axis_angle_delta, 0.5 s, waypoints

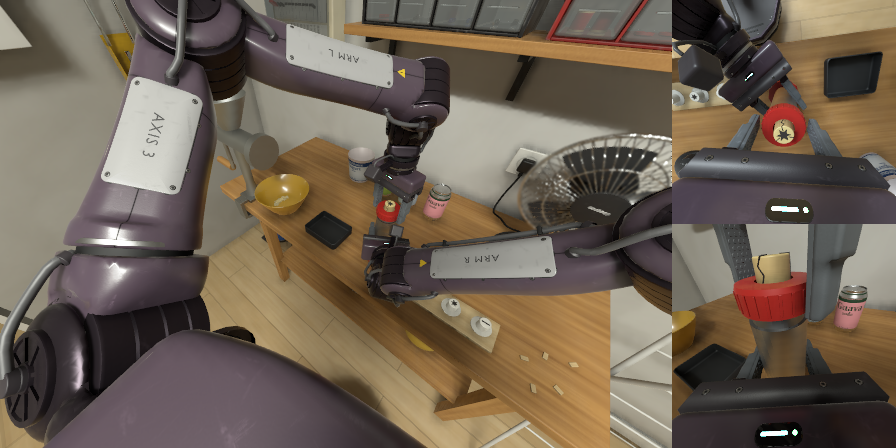R 550 158 106, 88 39 -26, 41 -91 0, 51. L 535 152 191, 0 0 -100, 34 94 0, 68. Base. Camera 123 44 570, 58 37 -73, 54 -84 0

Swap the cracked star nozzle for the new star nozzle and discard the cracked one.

right position: 0.0 0.0 -0.1; rotation: 0.82 0.57 0.03 0.2; gripper: 3.8
left position: 0.0 0.0 0.0; rotation: 0.00 0.00 -1.00 62.0
base: 0.0 0.0 0.0
